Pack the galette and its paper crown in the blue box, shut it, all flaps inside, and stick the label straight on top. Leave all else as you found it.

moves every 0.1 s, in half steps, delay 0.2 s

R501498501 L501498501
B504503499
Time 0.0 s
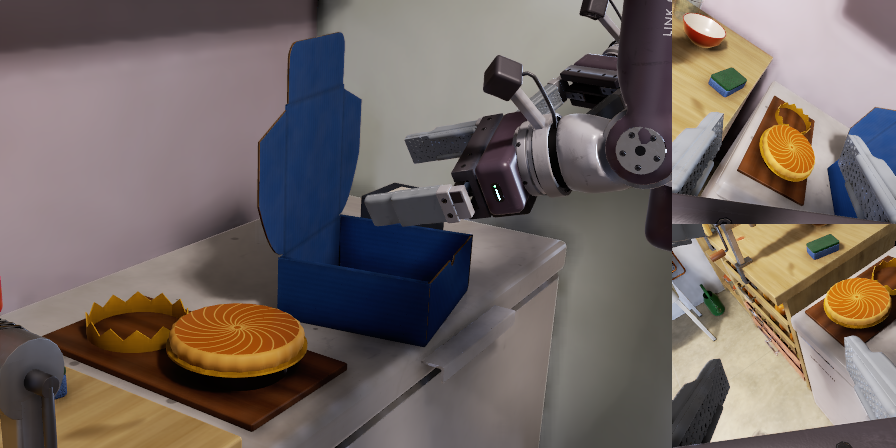C518 R564557517425551458454505588094e632464536 L517557456417529548538465586094e570472432

B513512498
B524523496
R487504502 B534532495
B540536494
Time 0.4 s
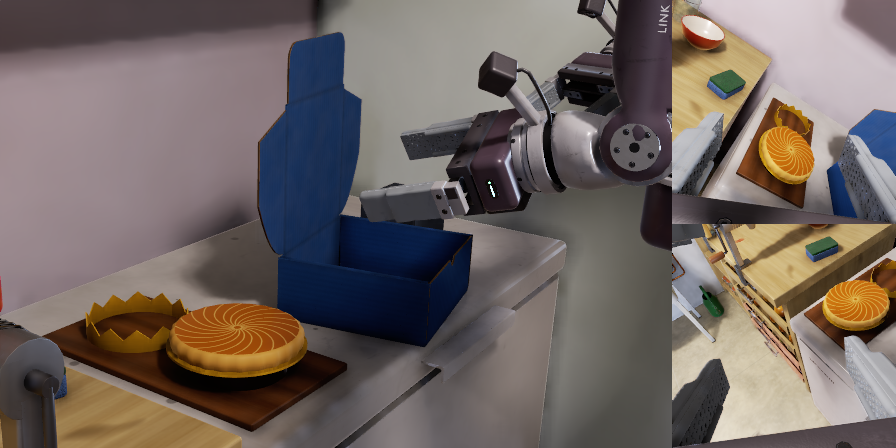C518 R560557518424550458454505589094e625464536 L512556457417528549538465586094e563472433

B541536493
B535532494
B525523496
B513512498
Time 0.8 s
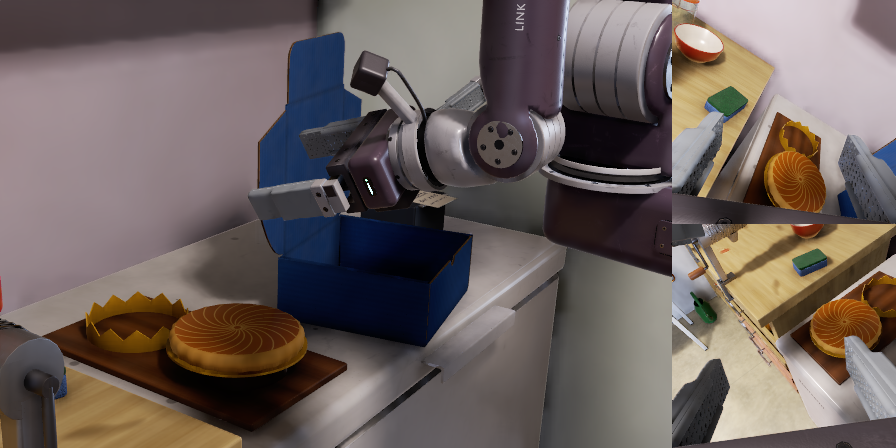C518 R534558519424551460456505590094e604464536 L485558459419530550539464585094e540472434

hold
hold
hold
hold
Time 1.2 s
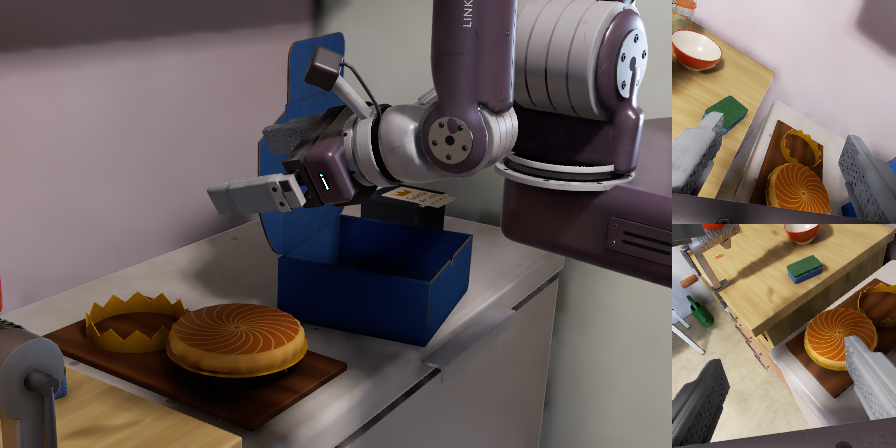C518 R532557520424551460456505590094e600464536 L483557460419529550540465585094e536472435

hold
hold
hold
hold
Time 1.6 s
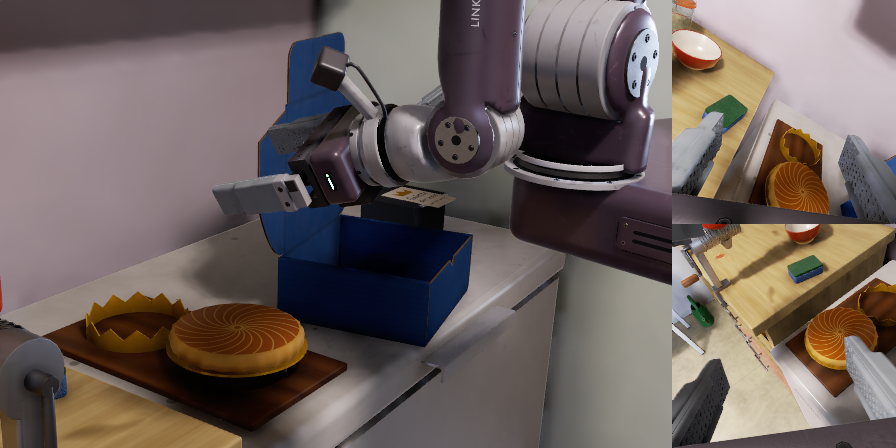C518 R531557520424551460456505590094e600464536 L482558460419529551540465585094e535472435

hold
Re495496503
hold
hold
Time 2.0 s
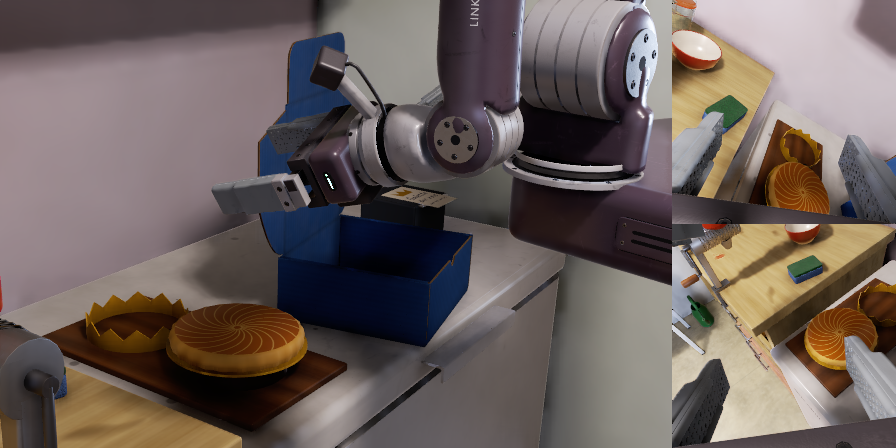C518 R532557520424551460456505590094e600464537 L483557460419529550540465585094e535472435

L500502503
R497506503497504492500 L498506509494506495500
R492514503495512482500 L493514517489512488500
R482526505490522469500 L483528531480520480500
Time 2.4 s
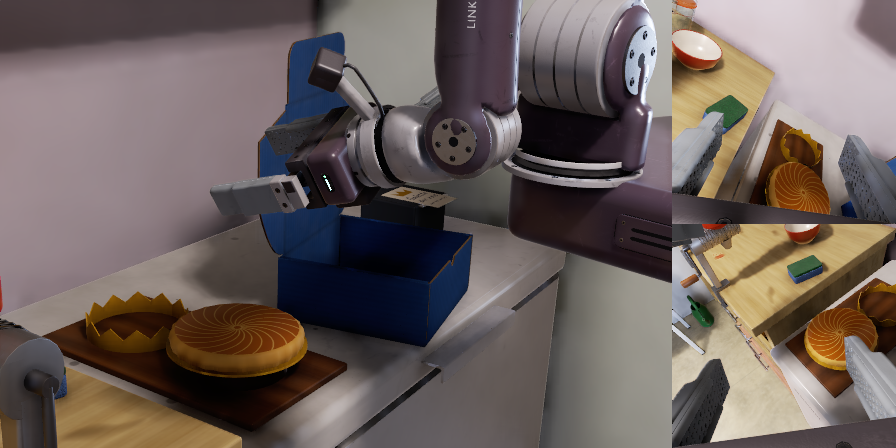C518 R531558520425552460457507590094e599464537 L483558460420531551541465584094e534472435

R475536507486534458500 L476542543470526471500
R467546510481546449500 L463556553462526464500
R464550511480556445500 L457566558458522460500
R462550512481564449500 L451568561457508461500
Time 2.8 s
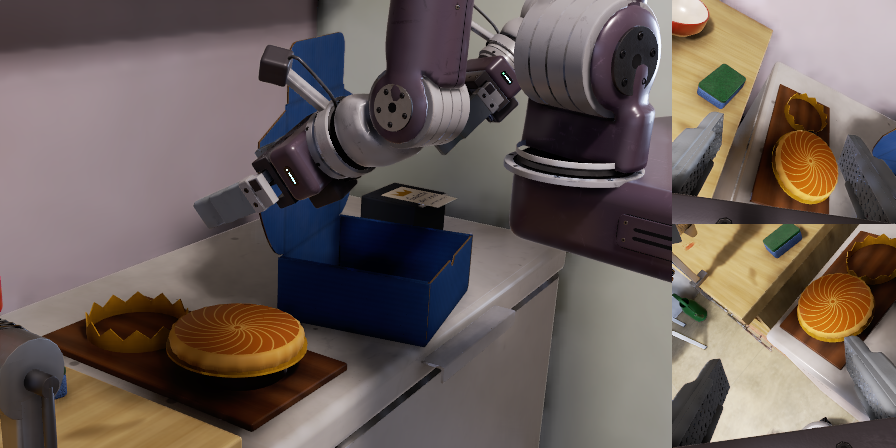C518 R526565521434569470483525595094e593463534 L478567468438555555549472583094e529468444

R465546512485570454500 L450566560460490464500
R468544512485576460500 L452564559465472464500
R471540512485576465500 L458558556471462466500
R479528508490556478500 L471540541482466476500
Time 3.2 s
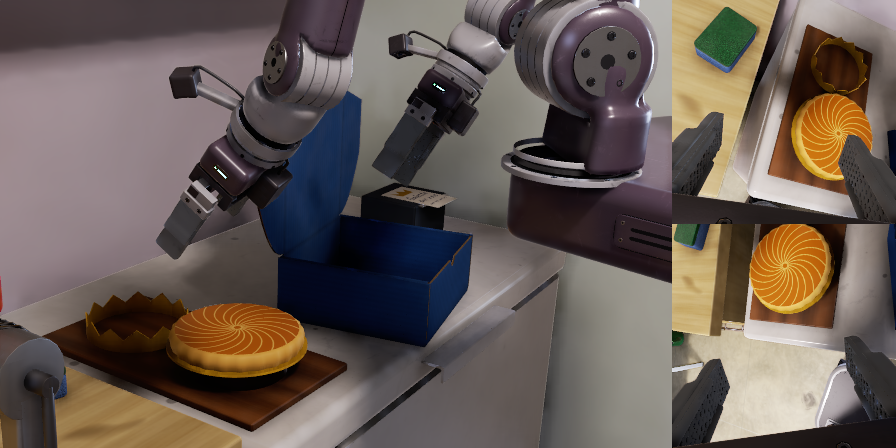C518 R518575522449585486533534588094e584465531 L468580479455581538543483589094e522468456

R488514505495534490500 L484522524489476485500
R493504502497522495500 L492512512494482492500
R497504500498520496500 L496508510498482493500
R497506500497518495500 L496510510497484492500
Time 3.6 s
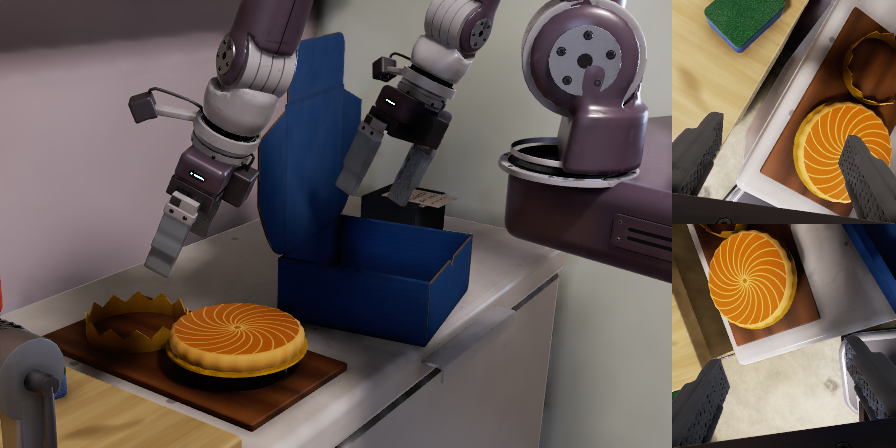C518 R514581524460592497568532566094e573468527 L462589487464592517519490598094e513473470

R493508502497518495500 L492512512497484492500
R492508503495518493500 L488514513497484492500
R493508502495520493500 L491512513497484492500
R493510502495526493500 L490514515497480489500
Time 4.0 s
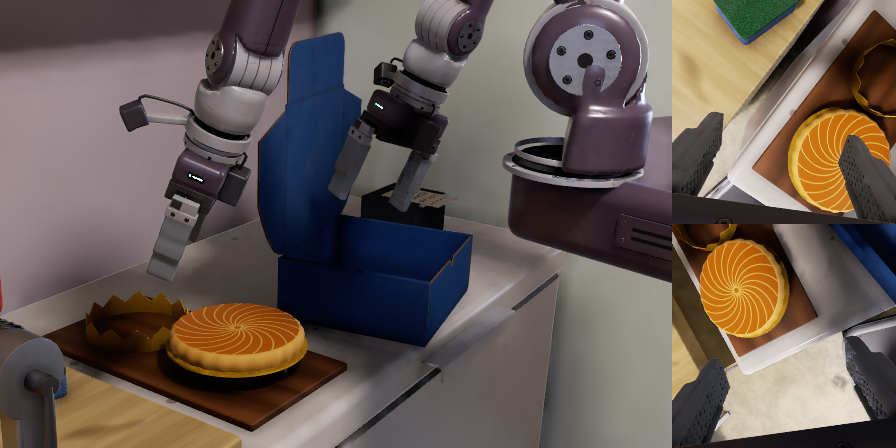C518 R512583524464593501578530556094e570470526 L460592489468594511507491599094e508475475

R490514502495534493500 L488516519498472485500
R489516503495540490500 L487522521498466482500
R486518504494542489500 L484522524498464482500
R482522502492554491500 L483524528500458479500
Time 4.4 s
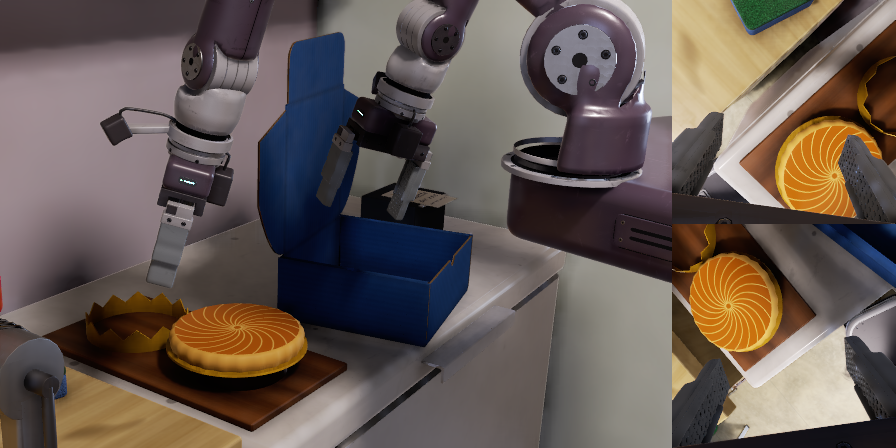C518 R510586524470595505590526534094e566474524 L457596493477597503486494599094e500478481

R478530504491572489500 L483526531502452477500
R475534504489584488500 L486522528503458479500
R473534503488586487500 L491514519503470484500
R473534500489586488500 L496506510502484491500
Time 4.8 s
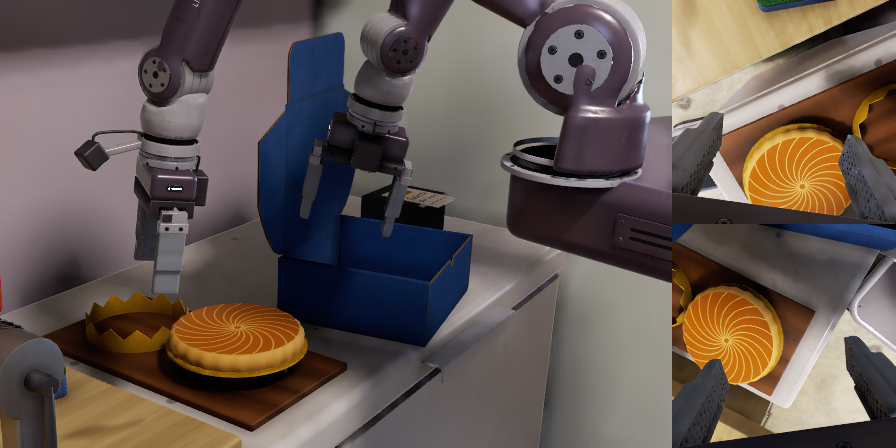C518 R505592525483598510597518486094e559483523 L453602498493600498456499590094e495487485

R473534500488584489500
R479530500488578489500
R482526500490568491500
R484518499493550493500
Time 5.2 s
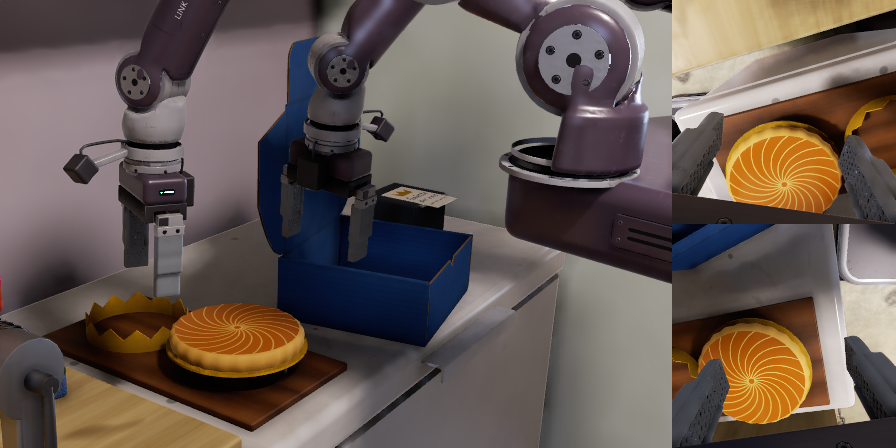C518 R499600525498600506572506431094e552496525 L452603500497600499450500586094e494489486

R490512499496534496500
R496506499496518499500
hold
hold
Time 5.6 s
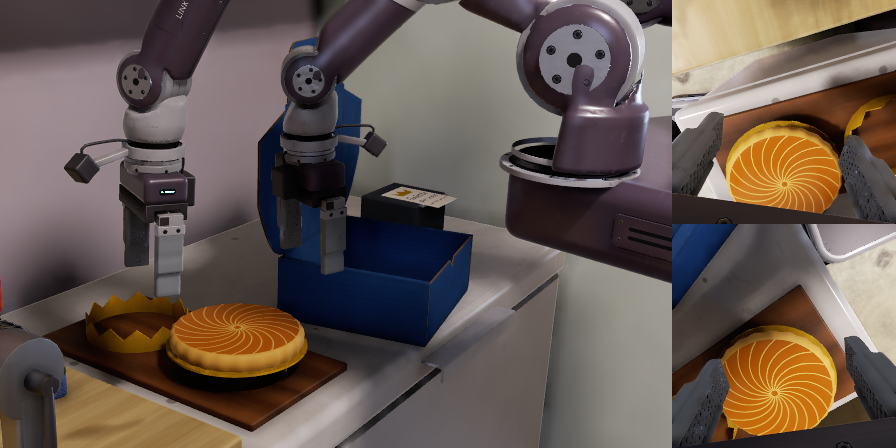C518 R496603525504600502551500414094e549503526 L452603500497600499450500587094e494489486

hold
R504498501
R504498501
R507496501 L504496501
hold
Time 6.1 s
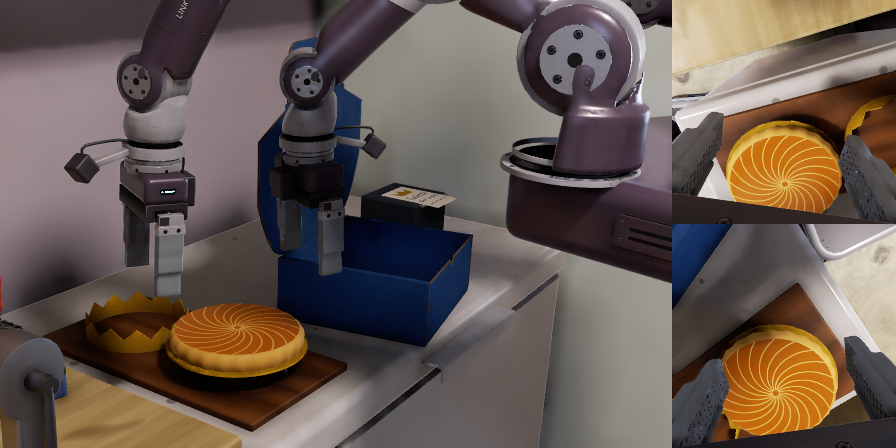C518 R496603525503600501550499414094e549503526 L452603500497600499450500587094e494489486

L506496500
hold
hold
R503508505 L502508504
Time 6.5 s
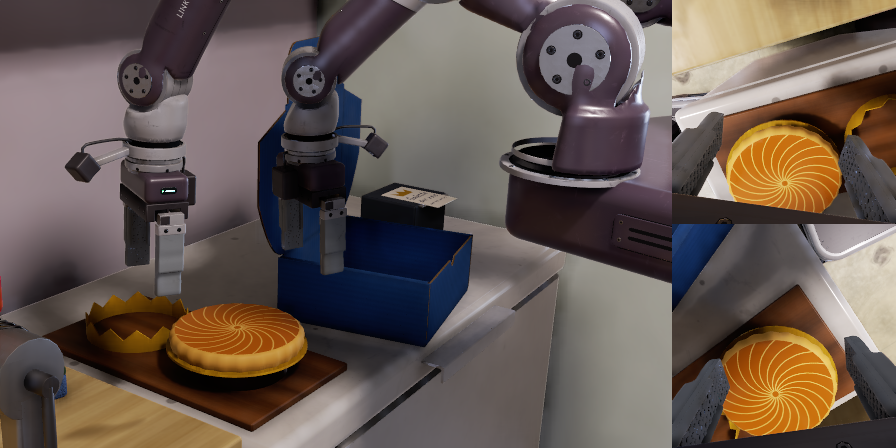C518 R496603525503600501551499414094e549503526 L453603500497600499450500587094e494489486

R501520511 L502520510
R501538520 L502538518
R500550527501502501500 L501552525499500501500
R499558528 L501560525
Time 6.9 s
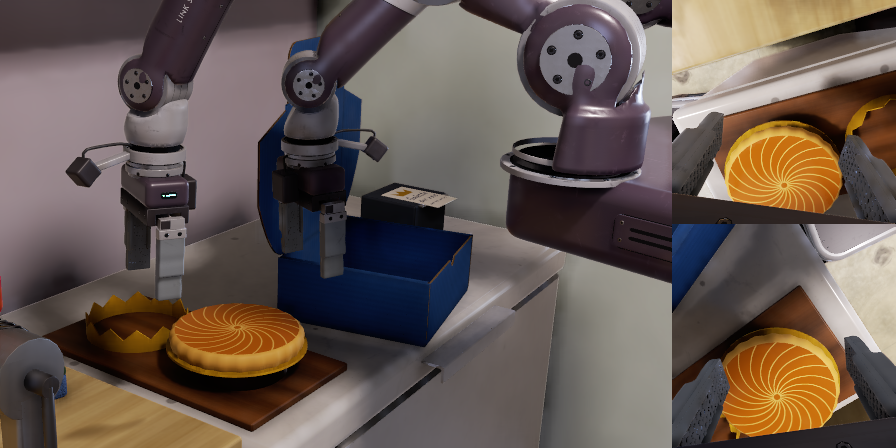C518 R496605526503600501551499414094e549504527 L453605501497600498450500587094e493491486

R498560523 L503560521
R501558514 L505558515
R500552506 L508554509
R499544499 L509544505
